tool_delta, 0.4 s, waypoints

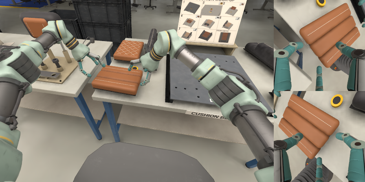R 15 415 526, -44 87 24, 87 48 -13, 100, tips 0 -58 146, 50 29 146, -50 29 146. L -234 415 587, 50 86 1, 83 -48 -28, 99, tips 0 58 147, 50 -29 147, -50 -29 147. Base. Head 9 46. Camera 523, 0 72 69, 100 0 0

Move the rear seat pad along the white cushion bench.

R493514543500500500501t500500500i500500500m500500500 L493486543500501500501t500500499i500500500m500500500
